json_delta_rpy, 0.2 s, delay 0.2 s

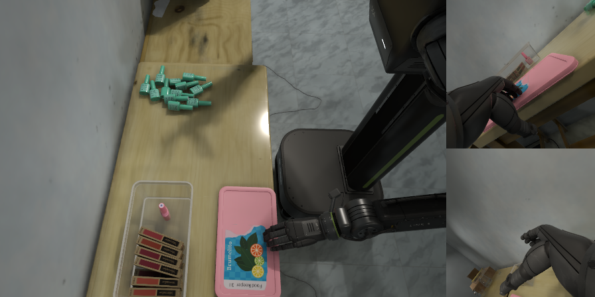R 480 -53 356, -11 99 4, 99 11 1, 81, tips 13 -10 103, 18 89 104, 3 90 105, -11 90 102, -24 88 86. L 346 438 1, 44 7 -90, -89 -14 -44, 64, tips 13 -2 105, 17 -78 106, 3 -80 105, -11 -77 102, -23 -77 91. Camera 492 632 777, 0 -50 -87, -100 -3 1

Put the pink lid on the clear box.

{"left": {"position": {"x": -4.6, "y": 0.2, "z": 0.4}, "grip": 0.74, "index": {"index_x": 0.6, "index_y": 1.1, "index_z": -0.2}, "middle": {"middle_x": -0.1, "middle_y": 1.5, "middle_z": -0.1}}}
